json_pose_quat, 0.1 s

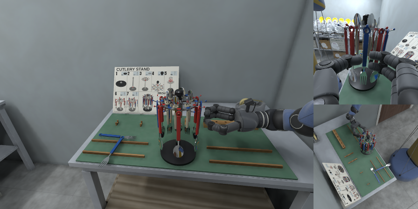R 612 -406 177, -2 100 -3, 100 2 1, 13, tips 0 -19 159, 15 17 160, -15 17 160. Base. Camera 76 -320 504, 88 16 -44, 15 -99 -5
{"arm": {"position": [0.612, -0.406, 0.177], "rotation": [0.497, -0.499, -0.514, -0.490], "gripper": 0.013, "thumb": [0.000, -0.019, 0.159], "index": [0.015, 0.017, 0.160], "middle": [-0.015, 0.017, 0.160]}, "base": [0.000, 0.000, 0.000]}

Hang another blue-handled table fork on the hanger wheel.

{"arm": {"position": [0.626, -0.429, 0.183], "rotation": [0.465, -0.476, -0.550, -0.504], "gripper": 0.014, "thumb": [0.000, -0.018, 0.159], "index": [0.015, 0.017, 0.161], "middle": [-0.015, 0.017, 0.161]}}
